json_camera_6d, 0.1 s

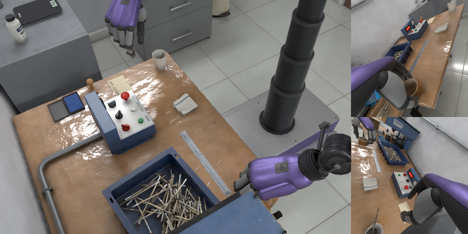R -166 -300 1406, 5 61 79, -34 75 -56, 36, tips 26 38 218, 27 125 219, 11 77 130, -17 71 115, -37 69 104. L 300 253 1148, 5 61 79, 99 4 -9, 72, tips 26 -32 218, 36 -130 219, 7 -130 219, -22 -126 213, -48 -129 191. Camera 1129, -5 -61 -79
{"right": {"position": [-0.166, -0.300, 1.406], "rotation": [0.938, 0.243, -0.249, -0.344, 0.752, -0.562], "gripper": 0.036, "thumb": [0.026, 0.038, 0.218], "index": [0.027, 0.125, 0.219], "middle": [0.011, 0.077, 0.130], "ring": [-0.017, 0.071, 0.115], "little": [-0.037, 0.069, 0.104]}, "left": {"position": [0.300, 0.253, 1.148], "rotation": [0.091, -0.791, 0.605, 0.995, 0.042, -0.094], "gripper": 0.072, "thumb": [0.026, -0.032, 0.218], "index": [0.036, -0.130, 0.219], "middle": [0.007, -0.130, 0.219], "ring": [-0.022, -0.126, 0.213], "little": [-0.048, -0.129, 0.191]}}

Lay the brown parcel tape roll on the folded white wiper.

{"right": {"position": [-0.166, -0.300, 1.406], "rotation": [0.938, 0.243, -0.249, -0.344, 0.752, -0.562], "gripper": 0.036, "thumb": [0.026, 0.038, 0.218], "index": [0.027, 0.125, 0.219], "middle": [0.010, 0.077, 0.129], "ring": [-0.017, 0.071, 0.115], "little": [-0.037, 0.069, 0.104]}, "left": {"position": [0.296, 0.236, 1.137], "rotation": [0.091, -0.791, 0.605, 0.995, 0.041, -0.096], "gripper": 0.057, "thumb": [0.026, -0.045, 0.216], "index": [0.036, -0.121, 0.218], "middle": [0.007, -0.125, 0.218], "ring": [-0.021, -0.125, 0.213], "little": [-0.048, -0.128, 0.191]}}
